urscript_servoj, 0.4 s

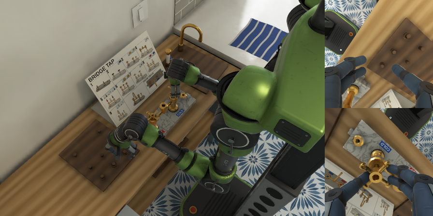R joints -35 8 111 -41 -105 -118, 468 -39 184, -1 -1 -100, -72 69 0, 28, tips 0 -23 145, 12 22 146, -12 23 146. L joints 15 -7 126 -12 -80 -164, 441 342 173, 0 0 -100, 83 55 0, 46, tips 0 32 145, 12 -31 147, -12 -30 146. Torso joints 780. Base. Camera -10 644 1262, 35 -44 -83, -78 -62 0
servoj([-0.6032, 0.1424, 1.9318, -0.7145, -1.8379, -2.0560]) # right
rq_move(198) # right
set_thumb([0.000, -0.023, 0.145]) # right
set_index([0.012, 0.022, 0.146]) # right
set_middle([-0.012, 0.023, 0.146]) # right
servoj([0.2656, -0.1198, 2.1932, -0.2050, -1.4022, -2.8604]) # left
rq_move(162) # left
set_thumb([0.000, 0.032, 0.145]) # left
set_index([0.012, -0.031, 0.147]) # left
set_middle([-0.012, -0.030, 0.146]) # left
set_torso([0.780])
set_base([0.000, 0.000, 0.0000])

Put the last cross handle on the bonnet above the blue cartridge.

servoj([-0.6040, 0.1174, 1.8796, -0.7028, -1.7795, -2.0033]) # right
rq_move(229) # right
set_thumb([0.000, -0.012, 0.142]) # right
set_index([0.012, 0.014, 0.144]) # right
set_middle([-0.012, 0.014, 0.144]) # right
set_middle([-0.012, -0.031, 0.146]) # left
set_base([0.000, 0.000, -0.0001])
